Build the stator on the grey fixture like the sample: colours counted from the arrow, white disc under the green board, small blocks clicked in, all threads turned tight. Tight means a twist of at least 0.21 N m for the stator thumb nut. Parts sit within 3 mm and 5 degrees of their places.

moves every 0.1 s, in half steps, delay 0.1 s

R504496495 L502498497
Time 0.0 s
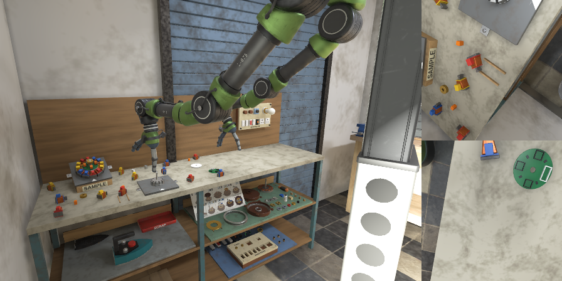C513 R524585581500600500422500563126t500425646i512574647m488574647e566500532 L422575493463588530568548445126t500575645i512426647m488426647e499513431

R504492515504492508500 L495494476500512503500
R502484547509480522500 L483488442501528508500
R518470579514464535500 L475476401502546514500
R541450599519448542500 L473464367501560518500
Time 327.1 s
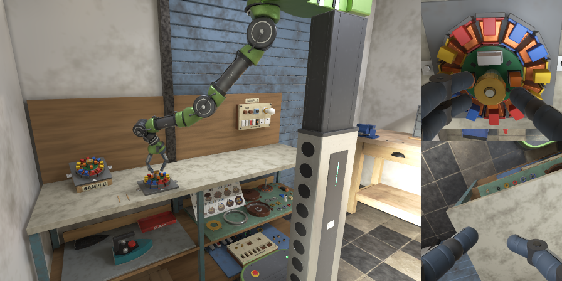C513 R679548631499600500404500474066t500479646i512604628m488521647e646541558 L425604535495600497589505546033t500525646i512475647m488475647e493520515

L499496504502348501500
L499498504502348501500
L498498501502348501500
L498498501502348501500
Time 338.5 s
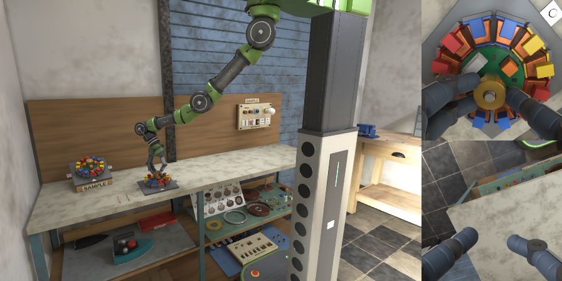C513 R679548632499600500404500474066t500479646i512604628m488521647e646541558 L425606534496600502590505457021t500519645i512481646m488481646e488515520

L499498496498616499500t500494498i500503499m500503499
L499498496498616501500i500504499
L499496496498618501500
L499496498500618500500t500493498i500505499m500505499
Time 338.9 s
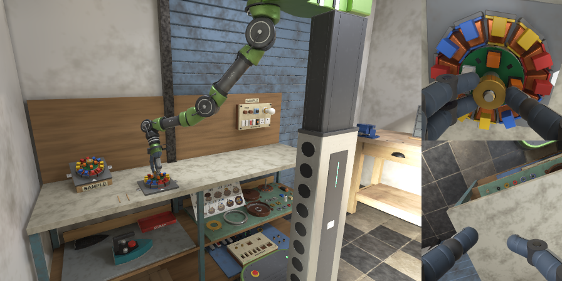C513 R679548632499600500404499474066t500479646i512604628m488521647e646540558 L424606534498600504545505411022t500519645i512480647m488480646e494520522

L497498497498618499500t500494498m500504499
L497498497498618501500t500495498i500504498
L496498499499618502500
L496498499499618502500t500495498i500506498
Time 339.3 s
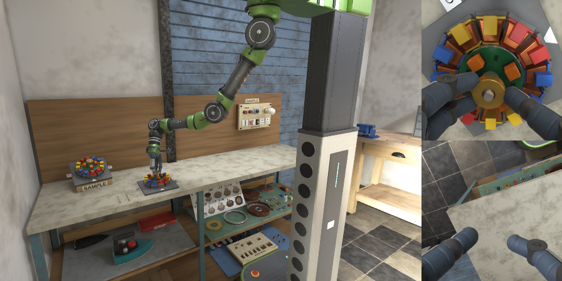C513 R679548632499600500404499474066t500479646i512604628m488521647e646540558 L424606534501600505480505402022t500519645i512480647m488480646e504527521

L496498499499616502500
L496496499499616502500
L496496501499616502500
L496498501499618502500
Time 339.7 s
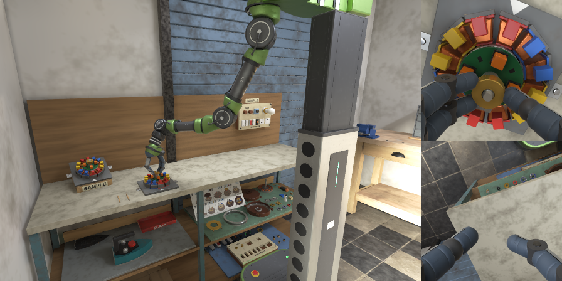C513 R679548632499600500404499474066t500479646i512604628m488521647e646541558 L423606534504600503424505436022t500518644i512479647m488480646e514532517

L499498502499618502500t500496499
L502500501499612502500m500505499
L502500501501580502500t500495499i500507498
L502498499501544502500t500496499i500506498m500504499
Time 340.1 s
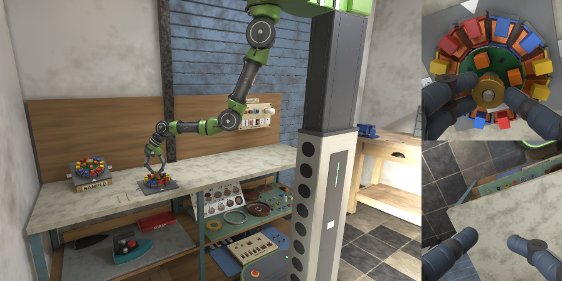C513 R679548632499600500404499474066t500479646i512604628m488521647e646540558 L423606534505600500400505495022t500519645i512480647m488480646e520535514

hold
hold
hold
hold
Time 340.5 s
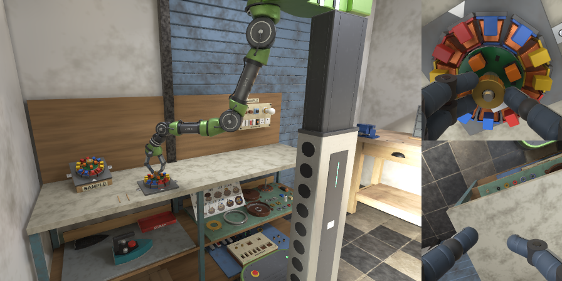C513 R679548632499600500404499474066t500479646i512604628m488521647e646541558 L423606535504600500400504507022t500519645i512480647m488480647e521536512

L501498498500494500500t500498499i500503499m500502499
L501498498500486500500t500499500i500500501m500501500
L499496498500468500500t500501500i500498500m500498500
L497494495500444500500t500503500i500497500m500497500
L497490495500410500500t500504500i500496500m500496500
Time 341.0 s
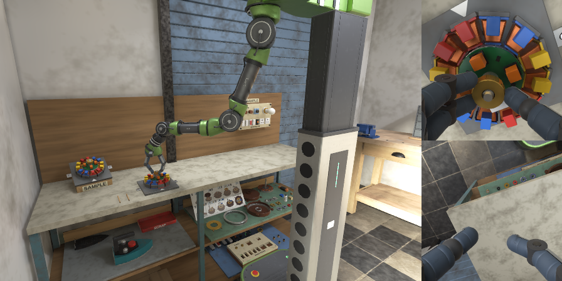C513 R679548632499600500404499474066t500479646i512604628m488521647e646540558 L423606534504600500400504500024t500519645i512479647m488479647e521535513

L499484496500382500500i500497500
L501486496500362500500
L504490495498352501500t500502500
L505494495498348501500
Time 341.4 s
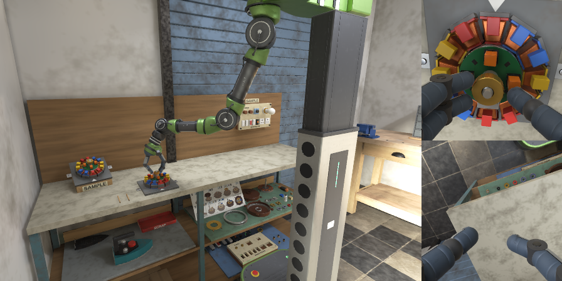C513 R679548632499600500404499474066t500479646i512604628m488521647e646540558 L423605534505600503417506445031t500523645i512475647m488475647e517534516

L505496495498348501500t500502501
L507496496498348501500
L507496498498348499500
L507496498498348499500t500501500
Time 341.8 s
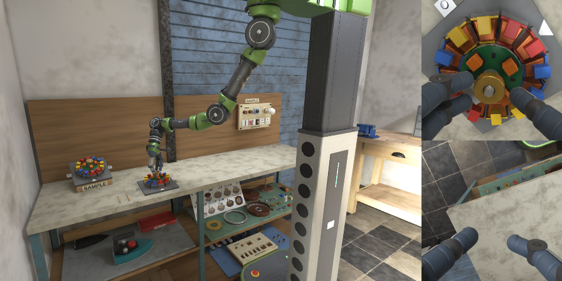C513 R679548632499600500404499474066t500479646i512604628m488521647e646541558 L424604534500600505487505401033t500525646i512475647m488475647e506528520

L506496500499348498500
L506498500499350498500
L506496502501350498500
L506496502501350498500
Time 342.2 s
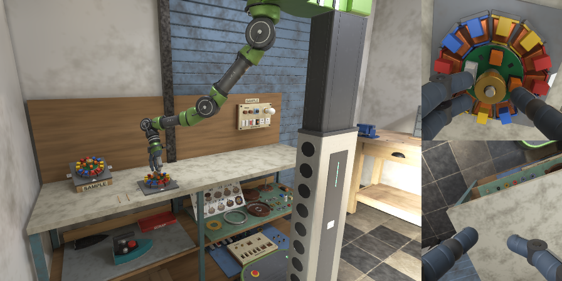C513 R679548632499600500404499474066t500479646i512604628m488521647e646541558 L424604534496600503567505426034t500526646i512475647m488475647e493519522

L506496502501348498500
L504496501501348498500
L505498504501348498500
L503496503502348499500
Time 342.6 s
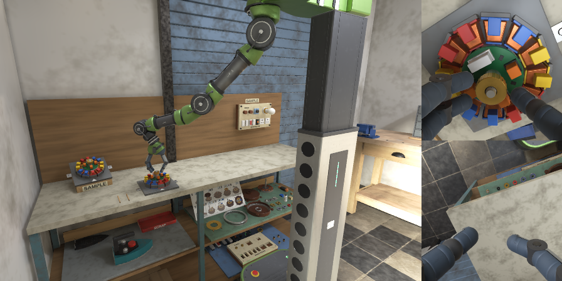C513 R679548632499600500404500474066t500479646i512604628m488521647e646540558 L425604535495600499600505502034t500526646i512475647m488475647e489517518

L503496505502348499500
L501496504502350501500
L499496504502350501500
L499496502502348501500
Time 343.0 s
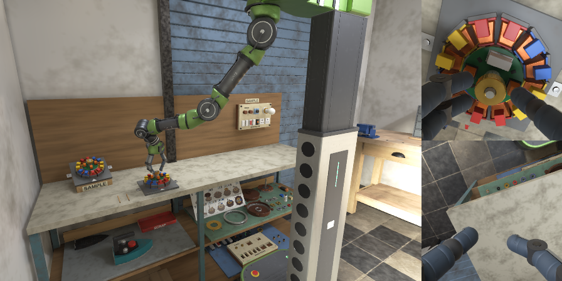C513 R679548631499600500404500474066t500479646i512604628m488521647e646541558 L424604535497600495564506577034t500526646i512475647m488475647e497524512

L498498501502348501500
L501500498504348501500
L501502496503356503500
L501506496503388503500
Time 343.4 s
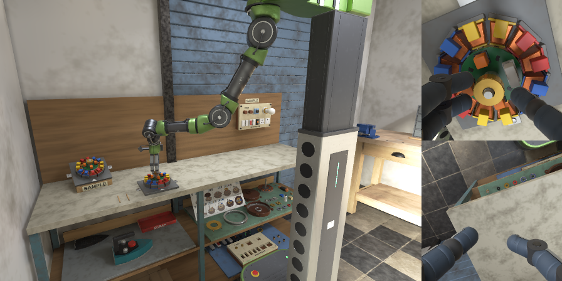C513 R679548632499600500404500474066t500479646i512604628m488521647e646541558 L424604535501600494483506598034t500526646i512475647m488475647e510531510

L501510498501426502500
L501510498501460502500
hold
hold
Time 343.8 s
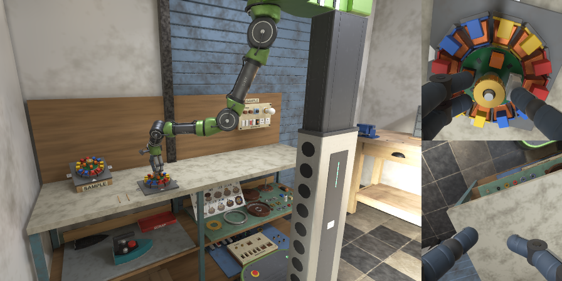C513 R679548632499600500404499474066t500479646i512604628m488521647e646540558 L423606535503600497437504577034t500526646i512475647m488475647e517534510

hold
hold
L502498499500506500500t500495500i500505500m500505500
L502498501500516500500i500506500m500506500
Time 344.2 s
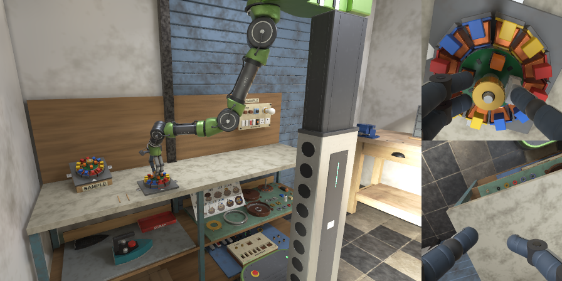C513 R679548632499600500404500474066t500479646i512604628m488521647e646541558 L423606535502600497434504575034t500526646i512475647m488475647e518535510

L502498501500534500500t500495500
L501496502500554500500t500495500i500506500m500506500
L501496502500580500500t500495500i500503500m500500499
L501496502500600500500t500498499i500503499m500502499
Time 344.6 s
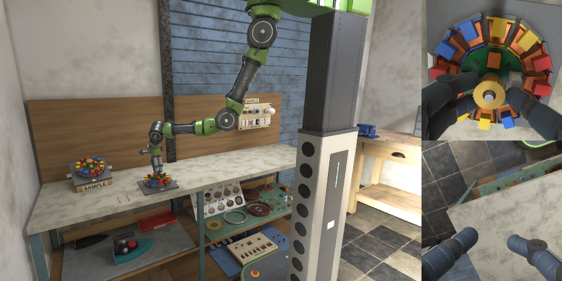C513 R679548632499600500404499474066t500479646i512604628m488521647e646541558 L424606535502600496452504587023t500520646i512480647m488480647e516534510

L504498501500612500500t500496498i500506498m500505498
L504498501500616500500t500493497i500508497m500509498
L504496499501618498500
L504496499501618498500t500492497i500508497m500508498
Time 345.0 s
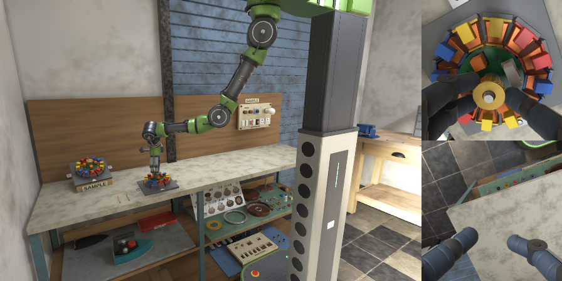C513 R679548632499600500404499474066t500479646i512604628m488521647e646541558 L424606535499600495511505599021t500519645i512481647m488480647e507530510

L504496499501620498500
L505496497501620498500
L505496497501620498500
L505496497501618498500
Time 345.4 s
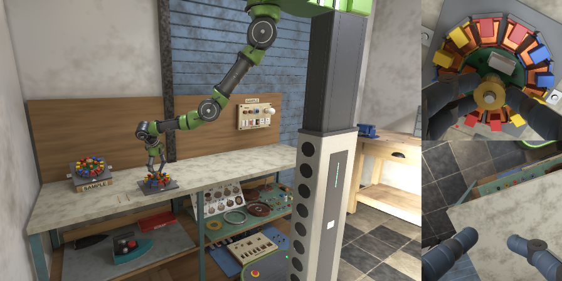C513 R679548632499600500404499474066t500479646i512604628m488521647e646541558 L424606535496600496571505570021t500519645i512482647m488481647e497523512

L505496497501618498500
L503496497501618498500
L503496497498620499500
L502496494498620499500
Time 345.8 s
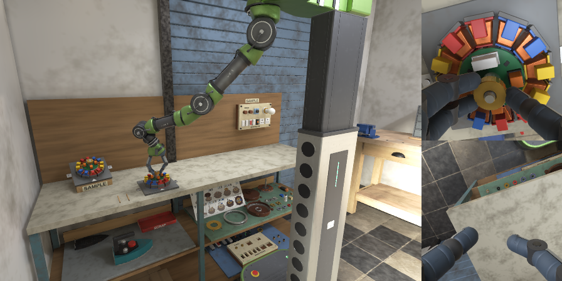C513 R679548632499600500404500474066t500479646i512604628m488521647e646541558 L425606535495600500599505511021t500520645i512482646m488481647e489516516

L502496494498620499500
L502496494498618499500
L501496496498618499500
L499496496498618499500
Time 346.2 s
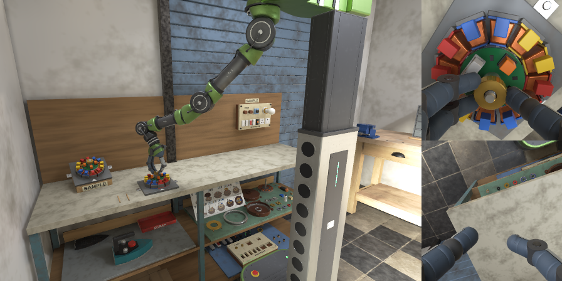C513 R679548632499600500404500474066t500479646i512604628m488521647e646541558 L424606534496600503584505447021t500520645i512482646m488482647e488515521

L499496498498618499500
L499498498498612499500
L499498498498582499500
hold
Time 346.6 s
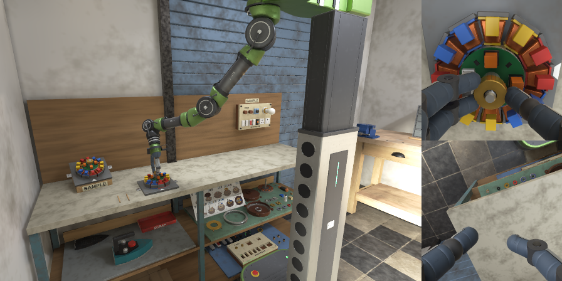C513 R679548632499600500404499474066t500479646i512604628m488521647e646541558 L424606534499600504535504406021t500520645i512482646m488482647e495521523

hold
hold
hold
hold
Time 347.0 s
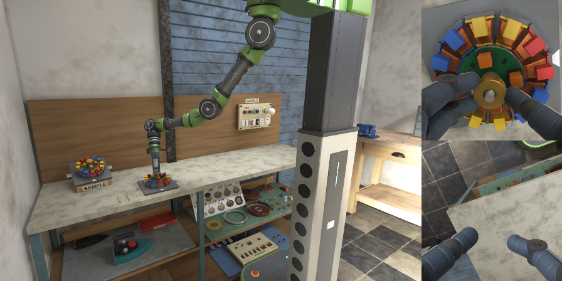C513 R679548632499600500404499474066t500479646i512604628m488521647e646540558 L424606534500600504523504403021t500520645i512481647m488482647e498523523

L500498500501492502500t500496499i500504499m500503499
L500500500502486501500t500501500i500501500m500501500
L501500498502486501500t500502500i500498500m500498500
L501500498t500503500i500497500m500497500
Lt500503500i500496500m500496500
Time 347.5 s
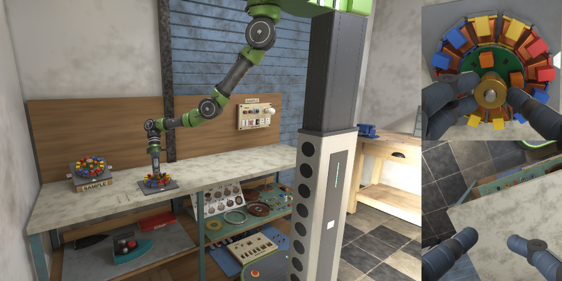C513 R679548632499600500404499474066t500479646i512604628m488521647e646540558 L424606534499600504527504404024t500521645i512480647m488481647e497522523

Lt500503500i500496500m500496500
Lm500496500
hold
Lt500501500
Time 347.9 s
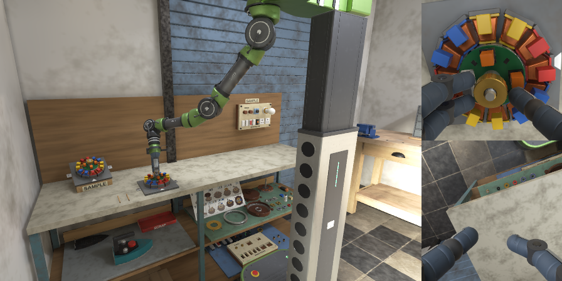C513 R679548632499600500404500474066t500479646i512604628m488521647e646541558 L424607534499600504529504404032t500525645i512476647m488476647e497522522

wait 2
Lt500496500i500505500m500505500
Li500506500
Lt500496500m500505500
Lt500496501i500506500m500505500
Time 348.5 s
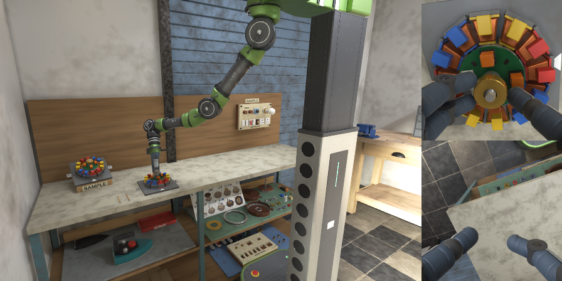C513 R679548632499600500404500474066t500479646i512604628m488521647e646541558 L424607534499600504529504404026t500522645i512479647m488479647e497522523

Lt500496501i500501500m500505500
Lt500501500m500505500
Lt500494498i500507498m500504499
Lt500481492i500517494m500514495
Lt500474488i500522492m500519492
hold
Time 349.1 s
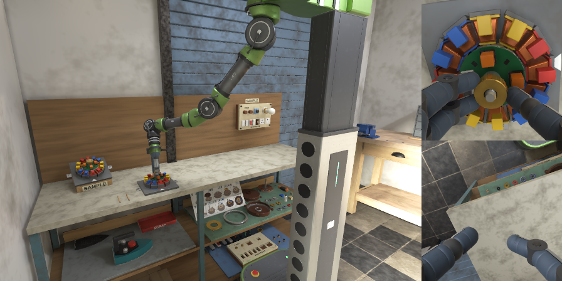C513 R679548632499600500404500474066t500479646i512604628m488521647e646541558 L424607534499600504529504404020t500520645i512481647m488483647e497522523

L502496499500502500500m500518492
L502496501500514500500
L502496501500528500500
L502496501499538502500t500475489i500522491m500519492
L502496501499544502500t500472486i500525489m500522490
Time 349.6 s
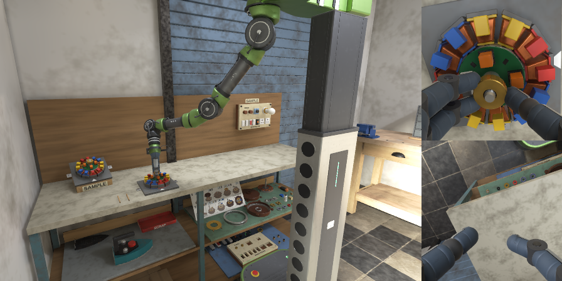C513 R679548632500600500404500474066t500479646i512604628m488521647e646541558 L424607534499600504523505403019t500519645i512482647m488483646e498523522

L502496501499546502500t500470484i500527488m500524489
L501496498500546500500t500468483i500528487m500525488
L501496498500546500500
L501496498500546500500
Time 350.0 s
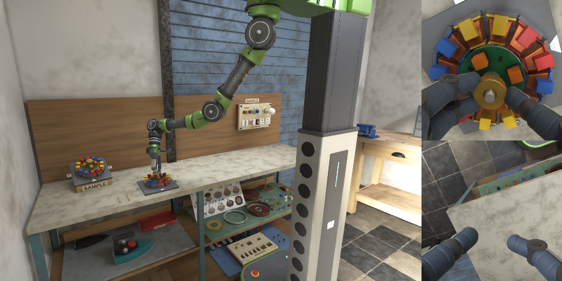C513 R679548632500600500404500474066t500479646i512604628m488521647e646541558 L424607534500600505499505400019t500519645i512482647m488484646e502526522

L502496501499546502500
L502496501499546502500
L502496499499546502500
L502496499500548500500
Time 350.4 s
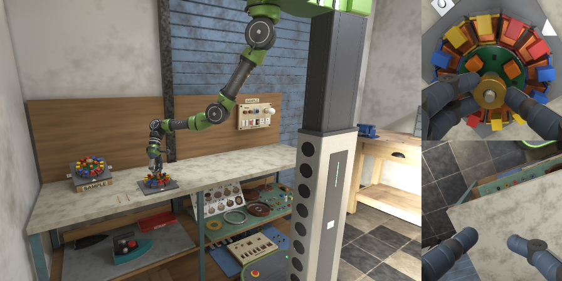C513 R679548632499600500404500474066t500479646i512604628m488521647e646541558 L424607534501600504474505404019t500519645i512481647m488484646e507528520

L504498499498548499500
L505496497498544499500i500530486m500521490
L507496496500532500500
Lt500470484i500532485
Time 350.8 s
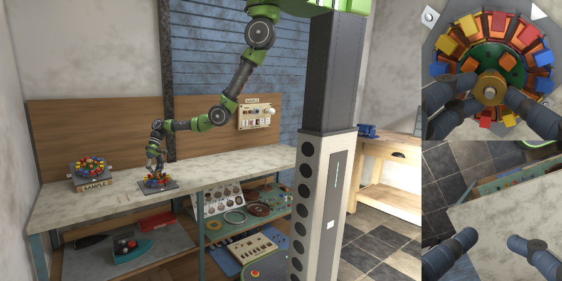C513 R679548632500600500404500474066t500479646i512604628m488521647e646540558 L423607535502600503450504413017t500518644i512480647m488487646e510530519

hold
hold
hold
L504496499500500500500
hold
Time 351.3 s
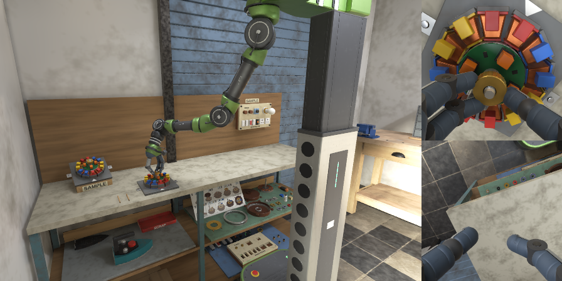C513 R679548632500600500404500474066t500479646i512604628m488521647e646541558 L423607535502600504444504417017t500518644i512479647m488487645e511531519

hold
hold
L502498499500500500500
hold
hold
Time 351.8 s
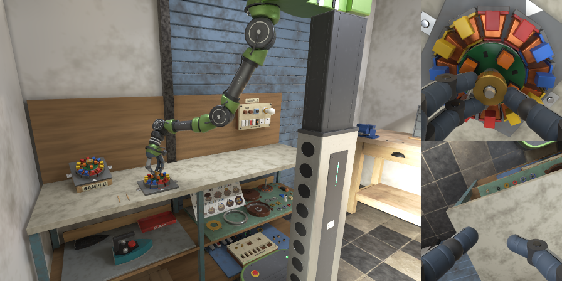C513 R679548632500600500404500474066t500479646i512604628m488521647e646540558 L423607535502600504444504417017t500518644i512479647m488488645e511531519

hold
L502498499500500500500
hold
hold
hold
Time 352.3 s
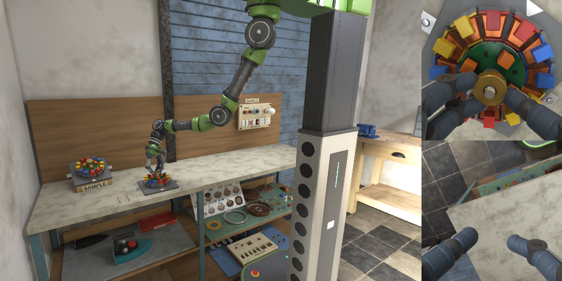C513 R679548632499600500404500474066t500479646i512604628m488521647e646540558 L423607535503600504446504416017t500518644i512479647m488488645e510530519

hold
Lt500483493i500519493m500510496
L507496496500506500500t500498500i500502500m500501500
L508496494t500501500i500499500m500499500
Lt500502500i500498500m500498500
Lt500503499i500497499m500497499
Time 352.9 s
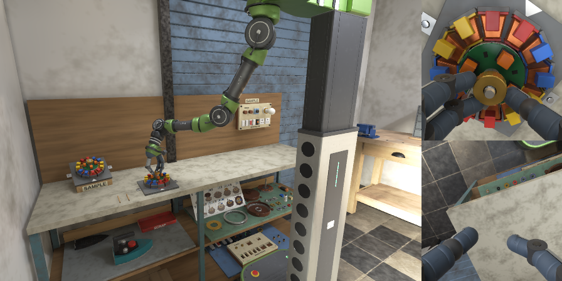C513 R679548632500600500404500474066t500479646i512604628m488521647e646541558 L423607535503600504444504417021t500520645i512477648m488486646e511531519

Lt500506500i500495500m500490500
Lt500508500i500496499m500488500
Lt500504501i500498499m500488500
Lt500502501i500500499m500494500
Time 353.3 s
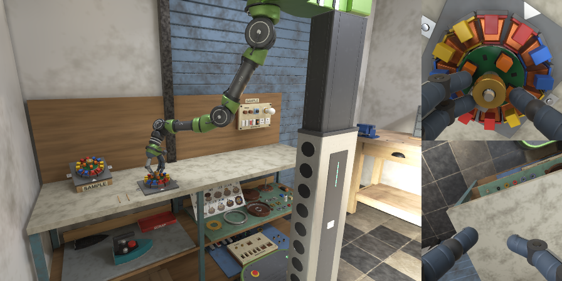C513 R679548632499600500404499474066t500479646i512604628m488521647e646540558 L424606534503600503444504417034t500526645i512473647m488476646e511531519

Li500501500m500499501
Lm500502500
Lm500502500
L502492499
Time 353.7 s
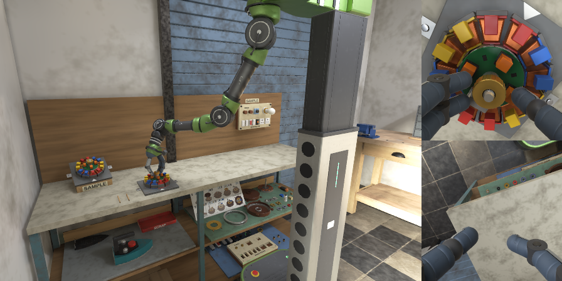C513 R679548632499600500404500474066t500479646i512604628m488521647e646541558 L423607534503600503444504418036t500527646i512474647m488473647e512531519

L502482499
L502478499
L502482499
hold
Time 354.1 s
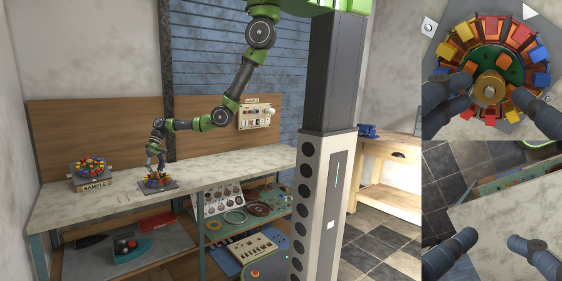C513 R679548632499600500404499474066t500479646i512604628m488521647e646540558 L424604534503600503444504418036t500527646i512474647m488474646e512531518

hold
hold
L507466498
L514434494499502502500
